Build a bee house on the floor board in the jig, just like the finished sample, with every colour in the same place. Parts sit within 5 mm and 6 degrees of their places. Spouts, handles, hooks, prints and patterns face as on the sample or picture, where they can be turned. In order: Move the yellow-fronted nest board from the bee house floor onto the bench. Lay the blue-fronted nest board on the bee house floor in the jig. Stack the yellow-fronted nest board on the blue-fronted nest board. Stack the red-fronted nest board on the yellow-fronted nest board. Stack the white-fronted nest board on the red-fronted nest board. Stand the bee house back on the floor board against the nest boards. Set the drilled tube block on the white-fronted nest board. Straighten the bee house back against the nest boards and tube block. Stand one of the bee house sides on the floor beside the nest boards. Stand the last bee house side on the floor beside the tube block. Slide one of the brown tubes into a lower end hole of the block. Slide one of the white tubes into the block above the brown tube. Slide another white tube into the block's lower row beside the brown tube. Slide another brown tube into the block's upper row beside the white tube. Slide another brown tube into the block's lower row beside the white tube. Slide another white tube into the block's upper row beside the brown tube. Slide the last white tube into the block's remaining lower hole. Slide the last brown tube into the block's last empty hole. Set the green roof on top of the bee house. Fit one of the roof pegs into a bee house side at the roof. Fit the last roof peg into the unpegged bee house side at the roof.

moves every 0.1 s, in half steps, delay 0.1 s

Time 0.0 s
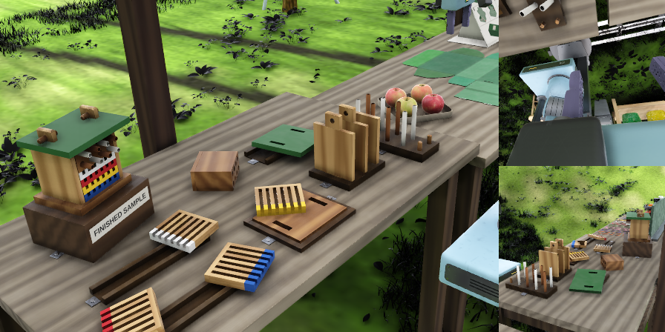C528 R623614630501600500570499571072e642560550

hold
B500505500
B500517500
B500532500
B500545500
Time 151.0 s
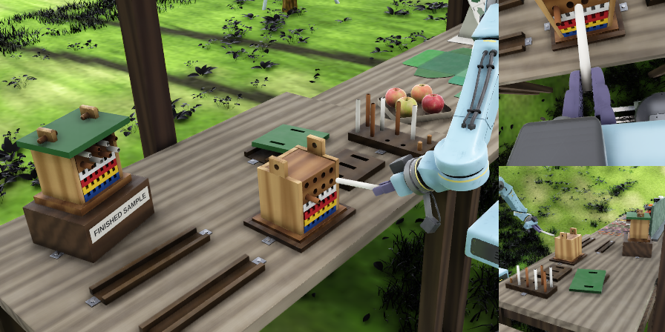C528 R548655502440554559571500571011e616576524

R464520484512498510500
R480510497505498505500
R493502503502500502500
hold
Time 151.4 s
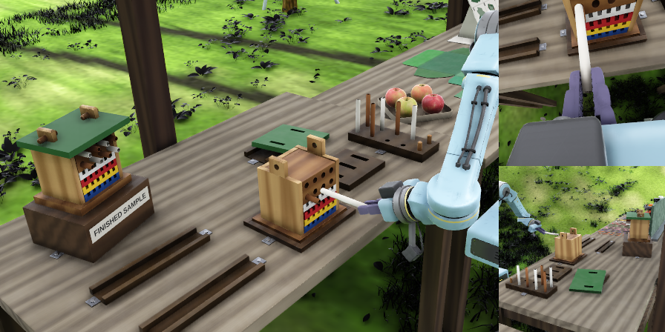C528 R541659497436543564570500571011e610584515

hold
hold
R497500504
R493500507
R486502512498500500500
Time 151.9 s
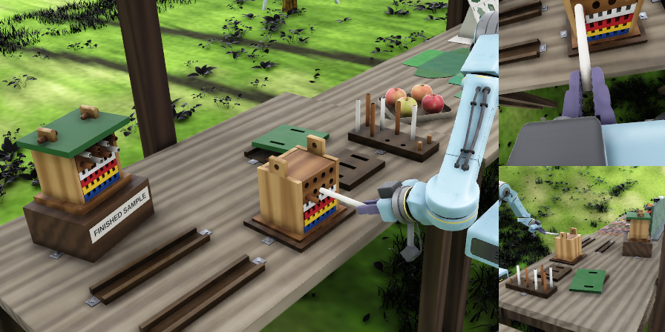C528 R540659497436542564571500571011e610584515

R481504517
R480502521
R480500521
R483500517
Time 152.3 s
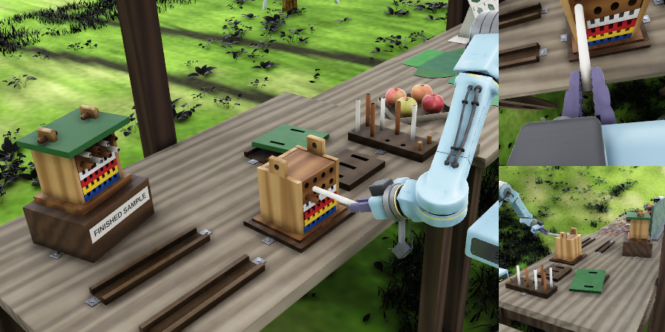C528 R536660501436543564571500571011e609585517

R485500514
R488500512
R490500510
R493500507
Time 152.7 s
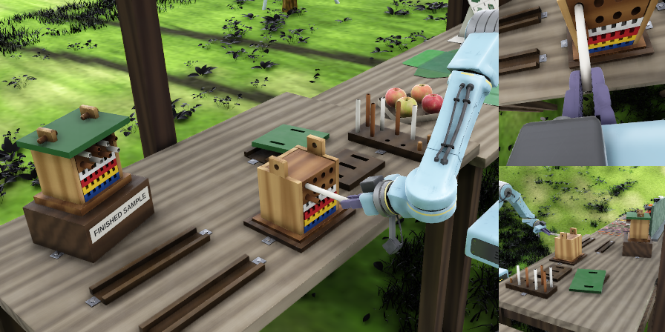C528 R533660504436543564571500571011e607585519

R495500503
hold
hold
hold
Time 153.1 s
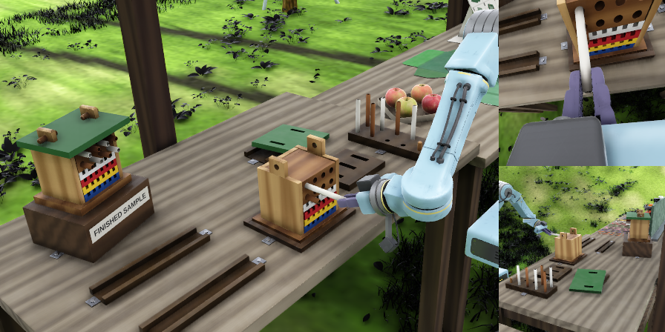C528 R532660505436543564571500571011e607585519

R497500506
R490500510
R483500517
R476500524
R471500529
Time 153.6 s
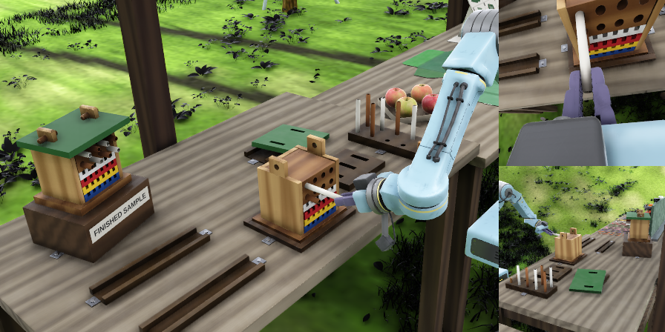C528 R529660508436543564571500571011e606585521

R471500529
R468500531
R469500529
R471502527
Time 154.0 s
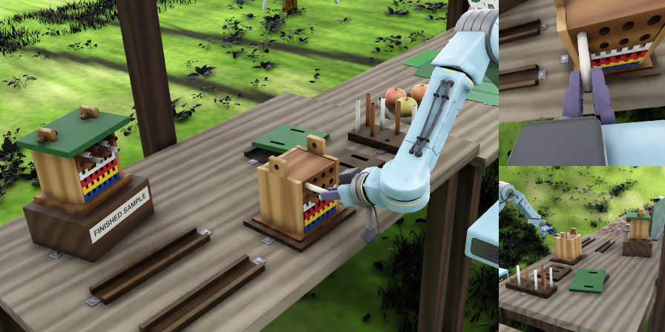C528 R522659515436543564571500571011e603586525

R476500524
R481500519
R488500512
R495500507
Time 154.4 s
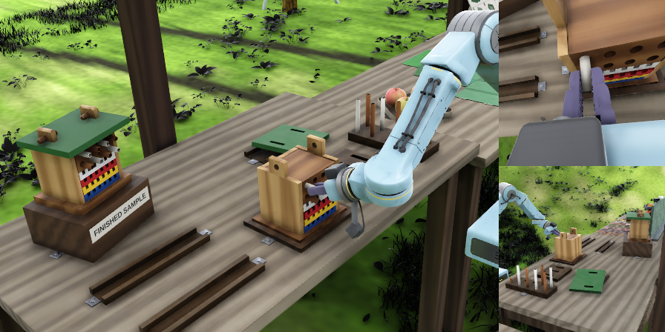C528 R518660519436543564571500571011e601587526

R497500504
hold
hold
hold
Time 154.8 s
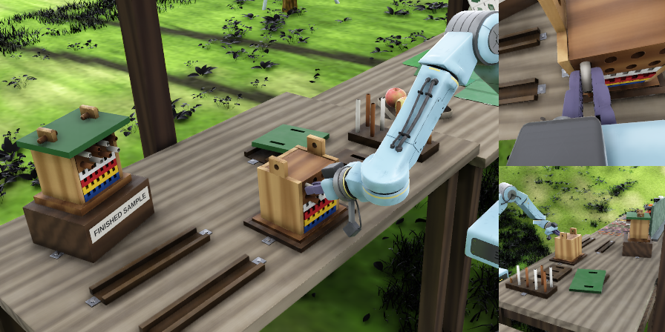C528 R517660520436543564571500571011e601587527

R500500500500500500508
hold
hold
hold
